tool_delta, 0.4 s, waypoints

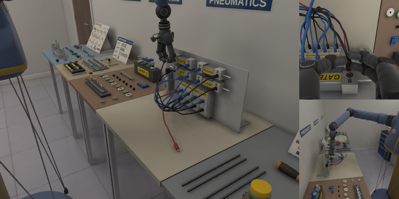R 85 381 1262, 8 100 5, -45 -1 89, 3, tips 0 -16 159, 15 6 161, -15 14 161. Base. Camera 639, -1 43 90, 100 3 0

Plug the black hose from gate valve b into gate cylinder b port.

R490502505500499500497t500508495i500493496m500492496 B500500500
